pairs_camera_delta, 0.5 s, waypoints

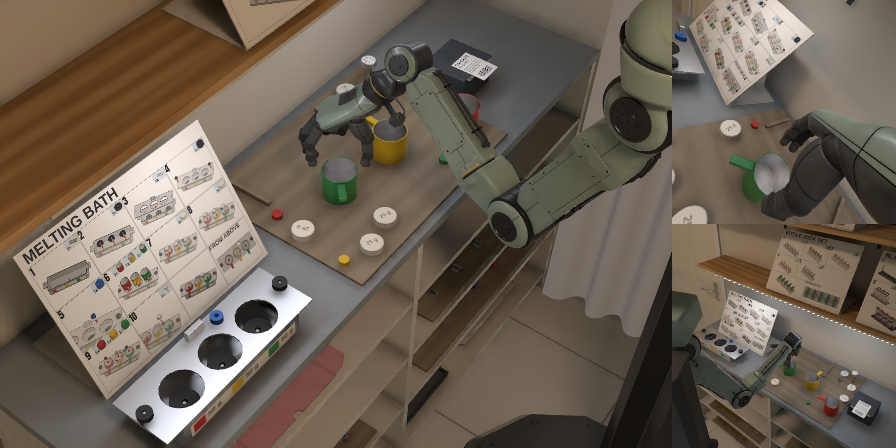R 6 -131 1940, 0 69 72, -99 -9 8, 83, tips 19 5 148, 31 107 150, 8 107 150, -14 49 80. Base. Camera 1422, 0 -69 -72

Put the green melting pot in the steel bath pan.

position x=+1 y=+23 z=+25 rotation rx=+0.1 ry=+0.0 rz=+0.1 grip=+1 thumb thumb_x=+0 thumb_y=+0 thumb_z=+0 index index_x=+0 index_y=+0 index_z=+0 ring ring_x=+0 ring_y=+0 ring_z=+0 | base forward=+0 left=+0 turn_left=+0.0
